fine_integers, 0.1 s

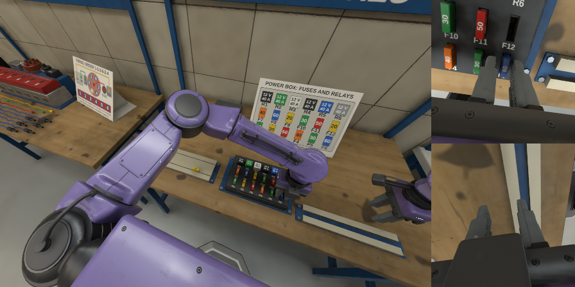R 443 -387 115, 0 0 -100, -100 -4 0, 38. L 409 -116 70, 0 0 -100, 5 -100 0, 22. Base. Head 22 51. Camera 121 29 624, 58 24 -78, 38 -92 0
44289,-38750,11486,22684,-21727,1,3779,40900,-11625,6986,-31392,-798,-33,2169,0,0,0,3923,8884

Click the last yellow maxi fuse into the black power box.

44258,-38739,11505,22699,-21707,31,3779,40762,-6844,8771,-31114,-4210,-29,2169,-1,1,-1,3914,8879
